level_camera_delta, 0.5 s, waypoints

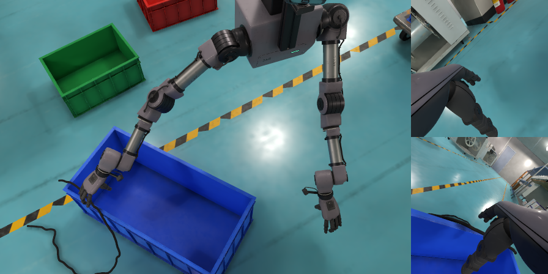R -570 1607 674, -11 99 -7, -75 -13 -64, 96, tips 15 -12 123, 26 105 124, 5 106 125, -16 106 122, -40 102 103. L 423 1735 596, 0 100 0, -30 0 95, 96, tips 15 12 123, 26 -105 124, 5 -106 125, -16 -106 122, -40 -102 103. Base. Camera 1956, -5 86 51, 100 6 0

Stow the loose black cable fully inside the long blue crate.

R512542499492500500500i500500500r500500500 L499500499 B500500500
